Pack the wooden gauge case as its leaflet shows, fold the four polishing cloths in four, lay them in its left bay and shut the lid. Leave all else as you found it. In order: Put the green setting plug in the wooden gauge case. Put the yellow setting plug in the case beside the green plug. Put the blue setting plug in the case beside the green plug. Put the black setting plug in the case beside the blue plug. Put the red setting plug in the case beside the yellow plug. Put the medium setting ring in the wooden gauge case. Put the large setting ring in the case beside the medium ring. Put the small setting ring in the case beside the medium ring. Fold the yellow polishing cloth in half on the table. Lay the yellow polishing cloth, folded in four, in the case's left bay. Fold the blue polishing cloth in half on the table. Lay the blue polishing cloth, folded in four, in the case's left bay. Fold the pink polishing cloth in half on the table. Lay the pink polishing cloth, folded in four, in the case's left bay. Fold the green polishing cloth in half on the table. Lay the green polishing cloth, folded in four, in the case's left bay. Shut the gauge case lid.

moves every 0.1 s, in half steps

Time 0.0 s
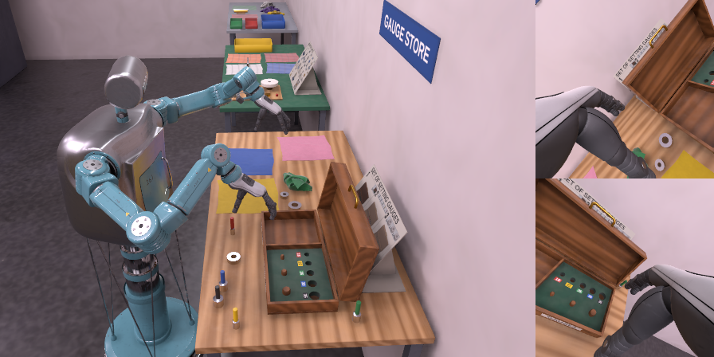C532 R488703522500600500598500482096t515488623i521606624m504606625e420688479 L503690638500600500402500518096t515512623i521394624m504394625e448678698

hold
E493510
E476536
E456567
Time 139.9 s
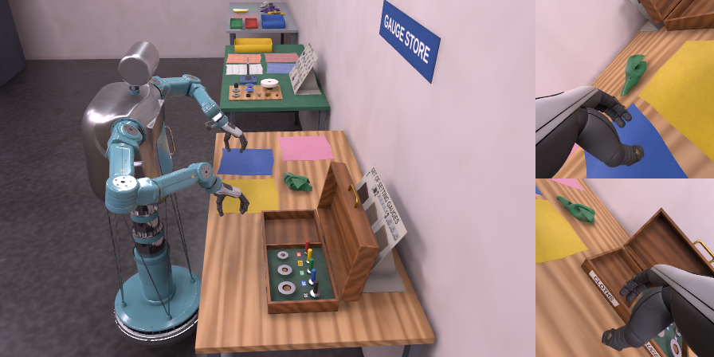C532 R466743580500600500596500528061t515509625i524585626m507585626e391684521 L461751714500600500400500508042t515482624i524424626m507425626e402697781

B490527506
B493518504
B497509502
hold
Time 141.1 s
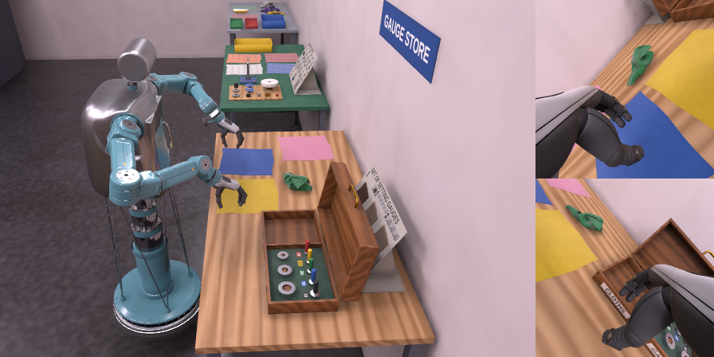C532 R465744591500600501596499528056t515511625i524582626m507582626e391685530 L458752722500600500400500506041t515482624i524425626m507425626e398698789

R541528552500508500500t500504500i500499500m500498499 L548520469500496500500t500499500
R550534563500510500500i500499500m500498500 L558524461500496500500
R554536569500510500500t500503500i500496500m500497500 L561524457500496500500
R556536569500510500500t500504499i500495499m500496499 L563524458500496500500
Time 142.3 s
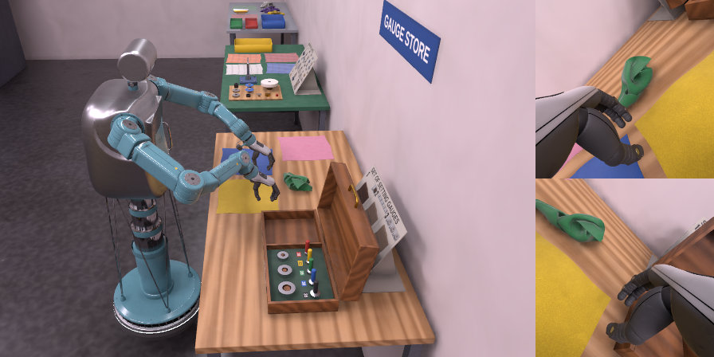C532 R499767633499600500600501507040t515520624i524574625m506575625e431711570 L496769697500600500400500497040t515481624i524425626m507426626e426711756

R539558544500508498500 L535552480500498500500
R527566524 L523558489
R516558509 L512550497
R508542502 L506534500
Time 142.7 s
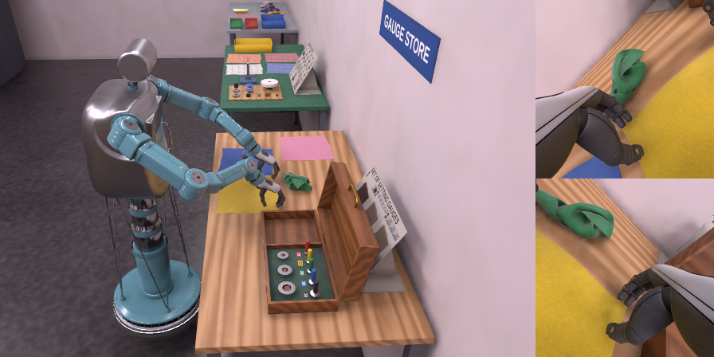C532 R504779638500600500600500504040t515520624i524574625m506575625e433717581 L500779695499600500400499496040t515481624i524425626m507426626e428715747

R504520500 L502518502
hold
L500500500
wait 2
R500502500 L500500500
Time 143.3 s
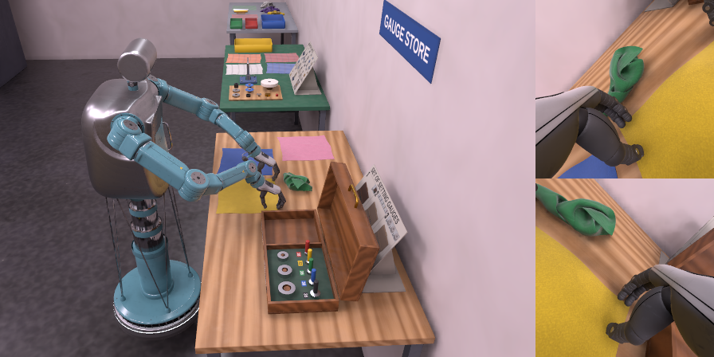C532 R505781638500600500600500504040t515520624i524574625m506575625e433718582 L501781695500600500400500496040t515481624i524425626m507426626e427716747

R500504500 L500502500
R500506500 L500504500
R500506500 L500506500
L500506500
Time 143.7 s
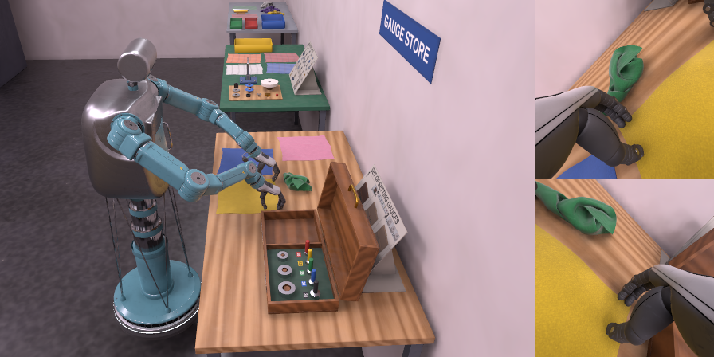C532 R505782638500600500600500504040t515520624i524574625m506575625e433718582 L501782695500600500400500496040t515481624i524425626m507426626e427716746

L500506500
R500504500 L500508500m500499500
R500506500
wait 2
Rt500504500i500495500m500496500 Lt500495500i500505500m500505500
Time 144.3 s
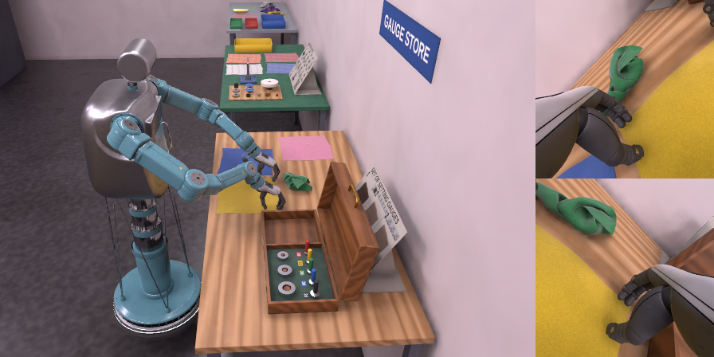C532 R505782638501600500600499504040t515520624i524574625m506575625e433718583 L501782695500600500400500496040t515481624i523426625m507426625e427717746

hold
Li500505500
Rt500503500i500495500m500496500 L498506500t500496500i500505500m500505500
Rt500503500i500495500m500496500 Lt500496500i500505500m500505500
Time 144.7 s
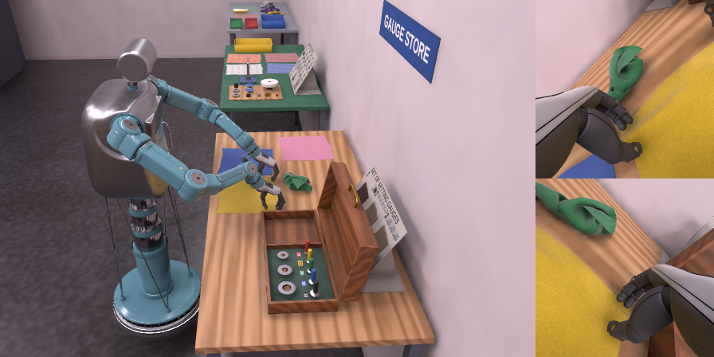C532 R505782638501600500600499504031t515523624i524569625m506570625e433718583 L501782695500600500400500496029t515476624i524431626m507432625e427717746

Lt500496500i500505500m500505500
Rt500503500i500495500m500496500 Lt500496500i500506500m500505500
Rt500504500i500495500m500496500 Lt500496500i500506500m500505500
Ri500495500 Lt500495500i500506500m500505500
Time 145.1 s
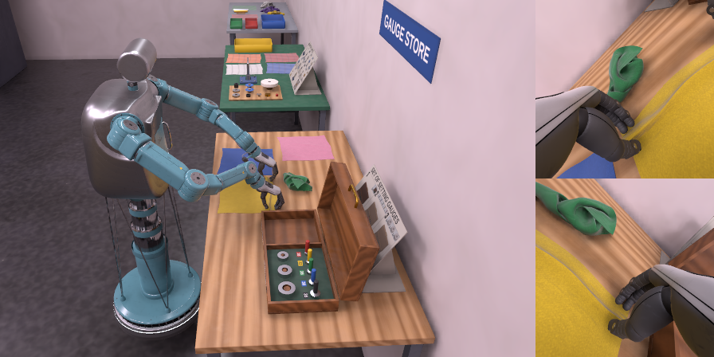C532 R505782638501600500600499504023t515526624i524564625m506565625e433718583 L501782695500600500400500496019t515473624i524438626m507438625e427717746

Rt500504500i500495500m500496500 Lt500495500i500506500m500505500
Rt500504500i500495500m500496500 L498508502t500495500i500506500m500505500
Rt500504500i500495500m500496500 Lt500495500i500506500m500505500
Rt500504500i500495500m500496500 Lt500495500i500506500m500505500
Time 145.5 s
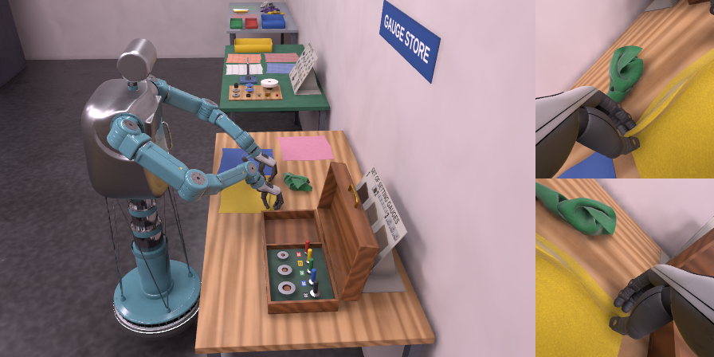C532 R505782638501600500600499504015t515530624i524559626m506561625e433718583 L501782695500600500400500496009t515468625i524444626m507444626e427717746

Rt500504500i500494500m500496500 Lt500494500i500506500m500505500
Rt500504500i500494500m500496500 L500508500t500493499i500507499m500506499
Rt500504500i500494499m500496500 Lt500498499i500507498m499507499
Rt500504500i500494499m500496500 L498508500t500490498i499506498m499505498
